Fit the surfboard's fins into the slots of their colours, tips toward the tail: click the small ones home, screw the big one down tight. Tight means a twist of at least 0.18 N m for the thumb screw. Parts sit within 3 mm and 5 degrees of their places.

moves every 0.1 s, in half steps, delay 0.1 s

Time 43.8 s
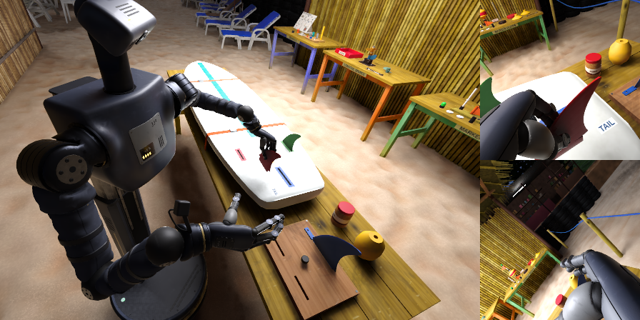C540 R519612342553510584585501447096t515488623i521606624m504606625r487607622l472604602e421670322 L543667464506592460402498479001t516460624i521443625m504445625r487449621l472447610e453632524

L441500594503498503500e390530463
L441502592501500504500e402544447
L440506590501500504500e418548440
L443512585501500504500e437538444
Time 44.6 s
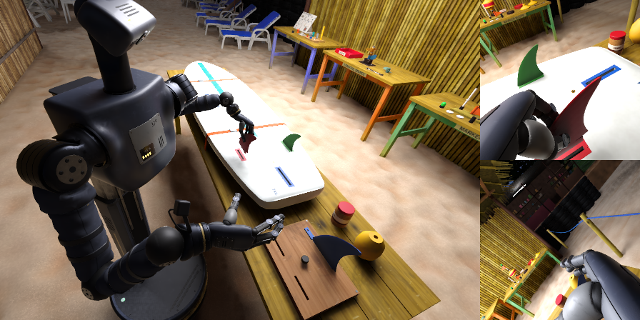C540 R519612342553510584585501447096t515488623i521606624m504606625r487607622l472604602e422670322 L520672499503592462403494478001t515460624i521443625m504445625r487449621l472447610e418643507

L492524513501500502500
L497514505
hold
L500500500
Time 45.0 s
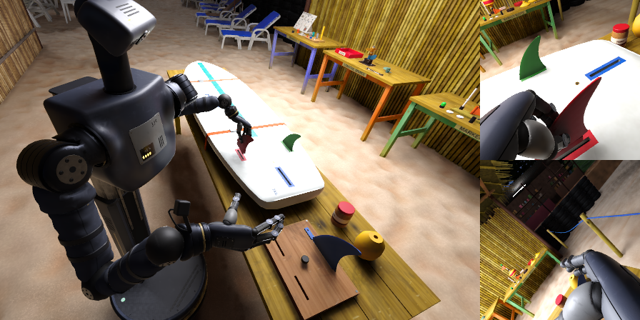C540 R519612342553510584585501447096t515488623i521606624m504606625r487607622l472604602e422670322 L519676502502593462403493478001t515460624i521443625m504445625r487449621l472447610e416643506

hold
L499504498500502500500
L498516501496504499500
L497524503492506500500t498487495i500510496
L498524501
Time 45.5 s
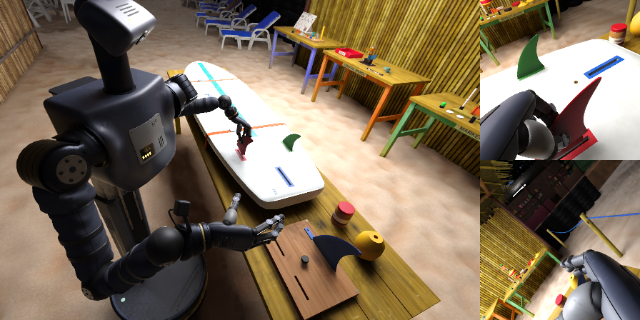C540 R519612342553510584585501447096t515488623i521606624m504606625r487607622l472604602e422670322 L518678502502592460402493480001t515460624i521443625m504445625r487449621l472447610e416643505

L499518498
L501512497
L503508495
L508504491
